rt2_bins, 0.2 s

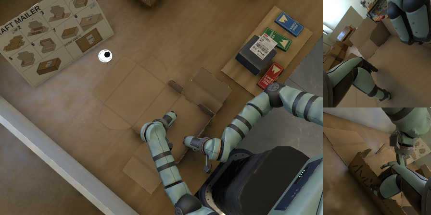R 413 67 46, -3 0 -100, 98 17 -3, 0, tips 13 32 102, 16 42 102, 3 41 103. L 540 42 14, 1 0 -100, -9 100 0, 43, tips 11 -1 105, 11 -76 107, 5 -38 55. Base. Camera 413 255 1422, 13 -17 -98, -77 -64 0

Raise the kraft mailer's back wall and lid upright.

0 128 129 128 128 128 128 255 128 131 126 128 127 127 128 126 128 128 128 128 128 128 128 127 128 128 128 128 128 128 128 128 128 128 128 128
